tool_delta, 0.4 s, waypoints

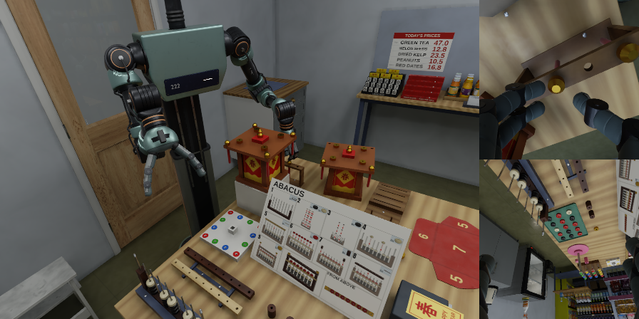R -205 398 576, 28 83 -49, 87 0 50, 126, tips 0 -75 146, 12 74 147, -12 74 147. L 182 646 1081, 9 99 4, -37 0 93, 27, tips 0 23 146, 12 -22 147, -12 -22 147. Base. Camera 795, -4 52 86, 100 8 0

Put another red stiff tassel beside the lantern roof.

R500500500i500500500m500500500 L502499516500500500501t500499500i500501500m500500500 B500500500
